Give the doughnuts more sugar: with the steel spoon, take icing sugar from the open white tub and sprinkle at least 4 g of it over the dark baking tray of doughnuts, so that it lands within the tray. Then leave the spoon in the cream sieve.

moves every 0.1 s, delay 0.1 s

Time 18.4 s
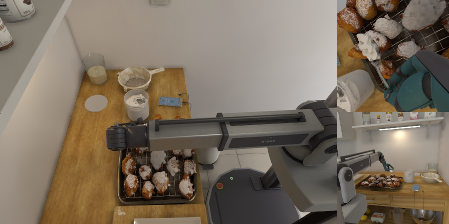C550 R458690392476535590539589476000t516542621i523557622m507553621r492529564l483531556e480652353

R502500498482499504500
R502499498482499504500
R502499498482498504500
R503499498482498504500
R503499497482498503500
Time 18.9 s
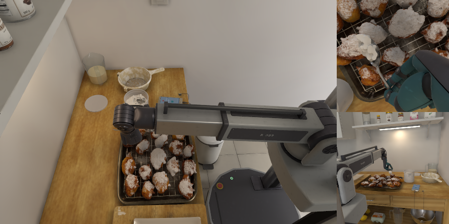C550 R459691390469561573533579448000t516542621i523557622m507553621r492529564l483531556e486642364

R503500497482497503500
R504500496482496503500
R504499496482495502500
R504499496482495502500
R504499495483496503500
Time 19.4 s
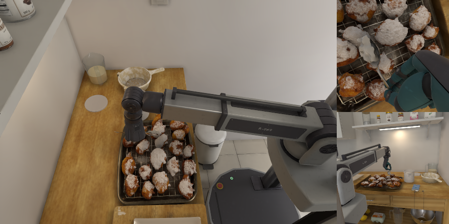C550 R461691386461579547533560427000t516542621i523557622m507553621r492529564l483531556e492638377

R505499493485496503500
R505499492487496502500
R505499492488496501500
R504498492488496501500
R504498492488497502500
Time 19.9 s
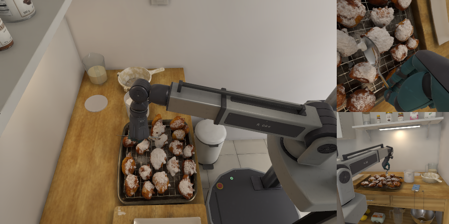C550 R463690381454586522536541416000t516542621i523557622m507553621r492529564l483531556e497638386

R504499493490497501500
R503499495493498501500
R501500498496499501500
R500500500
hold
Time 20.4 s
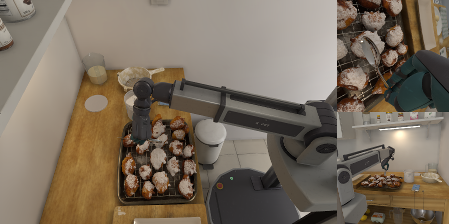C550 R465690377451587509539530413000t515542621i523557622m507553621r492529564l483531556e500640390

hold
hold
R498495503500501500500
R495488508500503500500
R491478517500507500500
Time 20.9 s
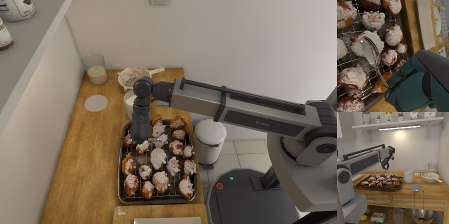C550 R464688378451587509538530412000t515542621i523557622m507553621r492529564l483531556e500639391

R486471525500511500500
R482469536499514501500
R479471545499517502500
R479476550500520502500
R479481552500521502500
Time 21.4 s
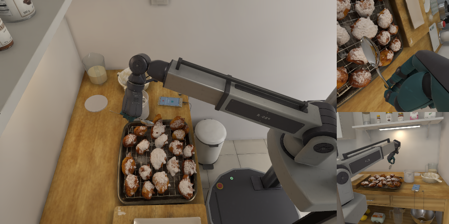C550 R456673397453586520514530405000t515542621i523557622m507553621r492529564l483531556e496627403

R481485555499520502500
R483489557499520502500
R485493558499521503500
R488496558499520503500
R490499559499520503500
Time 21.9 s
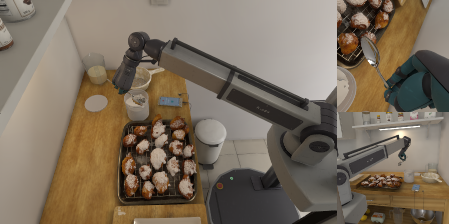C550 R448666429461586535476527407000t515542621i523557622m507553621r492529564l483531556e492621425

R491501559499520504500
R494504559499519504500
R496507559499519504500
R498509559499519504500
R500512559499519504500
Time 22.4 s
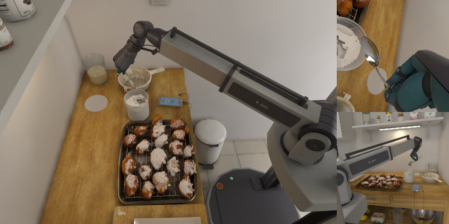C550 R445667462471585544442521421000t515542621i523557622m507553621r492529564l483531556e493623447

R503515558498518504500
R504518557498517505500
R505523555499516505500
R507527552499516504500
R507530544499513504500
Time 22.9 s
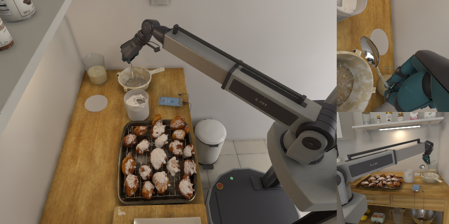C550 R448677494479585549419513443000t515542621i523557622m507553621r492529564l483531556e498632469

R506531534500510503500
R504524521500507502500
R503516511500504501500t499512494i499494498
R501508504
R500503500
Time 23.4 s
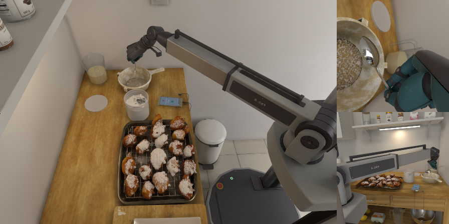C550 R451689508483585550411508456000t516542621i523557622m507553621r492529564l483531556e501645480

R500500499501500500500
hold
R499501499
R498505499
R498510499500501500500
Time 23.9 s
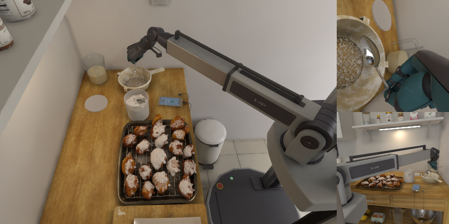C550 R451690508483584551411509456000t516542621i523557621m507553621r492529564l483531556e501646480

R497518499501502500500
R496525498501502499500
R496527498
R497524499501501500500
R498520499
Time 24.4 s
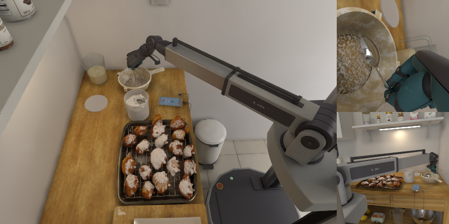C550 R450702508485584552410510458000t516542621i523557621m507553621r492529564l483531556e499655479

R499516499
R499512499
R500509499
R500505499
hold
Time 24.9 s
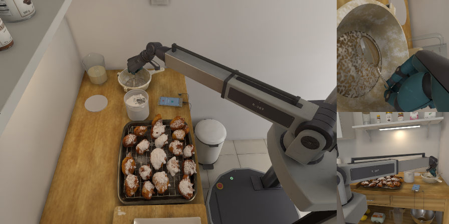C550 R450709507485584553410510459000t516542621i523557621m507553621r492529564l483531556e499662478

hold
hold
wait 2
R499499499t499513495i500495499m498491495
hold
hold
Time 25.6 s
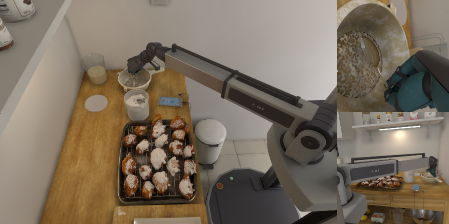C550 R450709507485584553410510459000t516542621i524557622m506553621r492529564l483531556e499663478

Rt499515494i499493498m499491496
hold
Rt499511496i499496499m500493498r500500499
Rt500504499i500499500m501497499
Rt501500500i500501500m501500499r499500500l499500500
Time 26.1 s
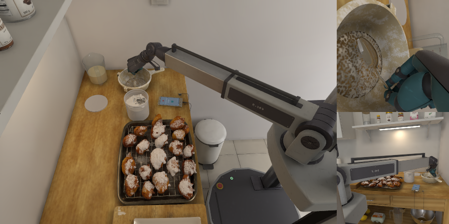C550 R450709507485584553410510459000t515542622i524556621m505553622r492529564l483531556e499663478

Rt500500499i500501500m500501499r499500500l499500500
Rt500500499i500501500m500501499r500500499l501500500
Rt500499499i500501500m500501499r501500500l501500500
Rt500497500i500503501m500503500
Rt499492500i500506501m500507500r500500503l500500502
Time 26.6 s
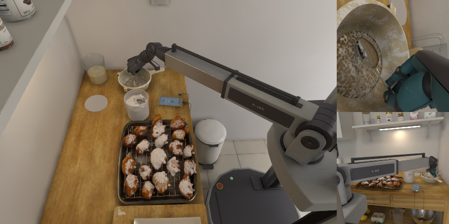C550 R450709507485584553410510459002t516540621i524558622m505555621r492529564l483531556e499663478

Rt499491500i500507501m500508501l500500508
Rm501506501r499501509l500499509
Ri500502500m501504501l500500506
Rt500499501r499501504
Rr500501503l500501502
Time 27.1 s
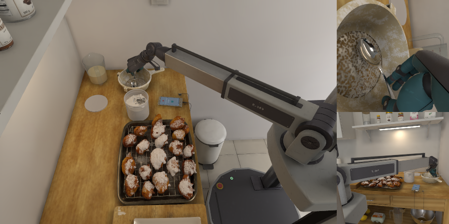C550 R450709507485584553410510459019t515530621i524565623m506564623r492530573l483531564e499662478

Rr500501503l500501502
Rr500501503l500501502
Rr500501502l500501505
R500499499
R500494497
R501488495
R502481492
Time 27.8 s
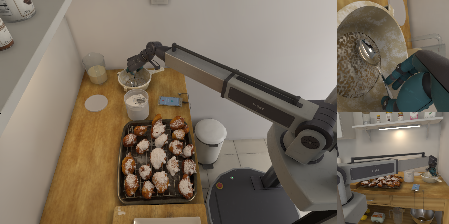C550 R450707507485584553410510459020t515530622i524565623m506565623r492531578l482532570e499662478

R504474489
R508466488
R513461487
R515458486
R516457486
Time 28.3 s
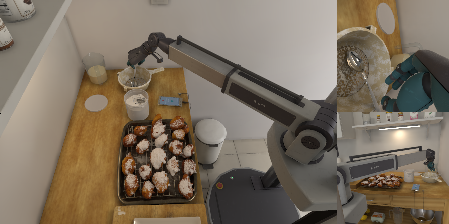C550 R455690501485584553410510459020t515530622i524565623m506565623r492531578l482532570e503648472

R515459487
R514463489
R510473492
R505484495
R502493498
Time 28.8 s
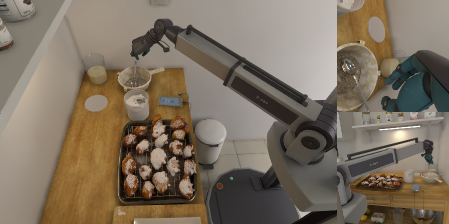C550 R462671495485584553410510459020t515530622i524565623m506565623r492531578l482532570e511630466

hold
hold
hold
hold
hold
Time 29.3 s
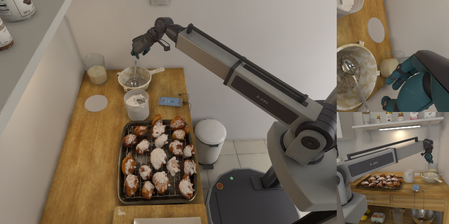C550 R462670494485584553410510459020t515530622i524565623m506565623r492531578l482532570e512629466

hold
R499500499
hold
hold
hold
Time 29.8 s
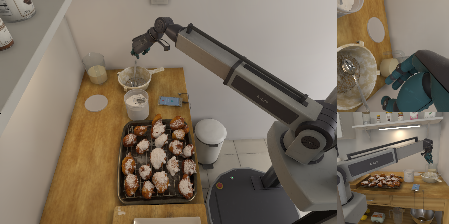C550 R462670494485584553410510459020t515530622i524565623m506565623r492531578l482532570e512629466

done
